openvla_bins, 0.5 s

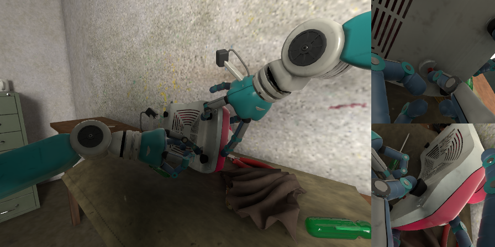R 73 -11 406, -47 38 80, 88 11 46, 55, tips 0 -35 123, 75 0 122, 0 34 123, -78 0 121. L 23 64 415, 95 14 29, 20 -96 -20, 5, tips 0 0 123, 19 0 91, 0 -19 91, -19 0 91. Head 44 12. Camera 234, 0 -98 -21

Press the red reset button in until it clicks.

128 128 128 128 128 128 80 128 128 128 128 128 128 128 128 128 128 128 128 124 127 126 128 128 128 15 128 128 128 128 128 128 128 128 128 128 128 128 128 128
